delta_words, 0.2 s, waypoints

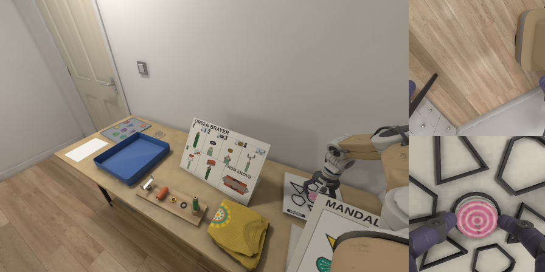R 509 638 423, 0 100 0, -72 0 69, 41, tips 0 -29 146, 0 29 146. L -593 336 -292, 0 100 0, 87 0 50, 126, tips 0 75 146, 0 -74 147. Base. Head -30 35. Camera 676, 0 58 82, 100 0 0

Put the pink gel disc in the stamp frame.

R right 1 close 15t500509498i500487497 L right 0 tipaway 0 B500500500
